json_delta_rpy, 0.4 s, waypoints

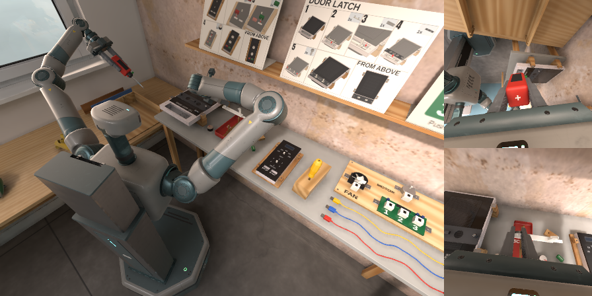R 565 -224 1038, 66 -26 -71, -36 -93 1, 17. L 567 396 1135, -1 -70 -71, 100 -2 0, 42. Base. Camera -307 -513 1654, 65 23 -72, 33 -94 0

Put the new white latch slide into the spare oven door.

{"right": {"position": {"x": -1.6, "y": 170.2, "z": -20.0}, "rotation": {"roll": 0.2, "pitch": 0.1, "yaw": 0.2}, "grip": 0.00}, "left": {"position": {"x": 0.0, "y": 0.5, "z": 0.5}, "rotation": {"roll": -0.2, "pitch": 0.1, "yaw": 0.0}, "grip": 0.25}, "base": {"forward": 0.0, "left": -0.1, "turn_left": 0.0}}
